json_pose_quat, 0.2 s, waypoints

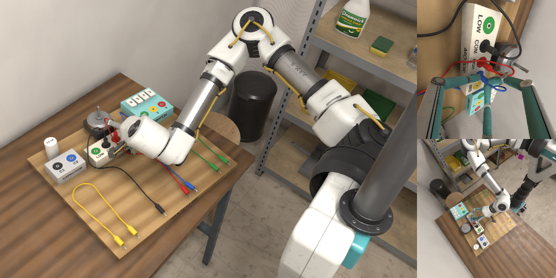R 642 -115 910, 62 -40 -67, 56 -37 74, 13, tips 0 -21 199, 7 5 197, -7 6 197. Camera 64 488 1807, 30 -60 -74, -81 -57 13
{"arm": {"position": [0.642, -0.115, 0.910], "rotation": [0.356, 0.805, 0.433, 0.195], "gripper": 0.013, "thumb": [0.000, -0.021, 0.199], "index": [0.007, 0.005, 0.197], "middle": [-0.007, 0.006, 0.197]}}

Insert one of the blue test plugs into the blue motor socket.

{"arm": {"position": [0.638, -0.115, 0.894], "rotation": [0.353, 0.807, 0.435, 0.190], "gripper": 0.015, "index": [-0.010, -0.003, 0.189], "middle": [0.010, -0.004, 0.190]}}
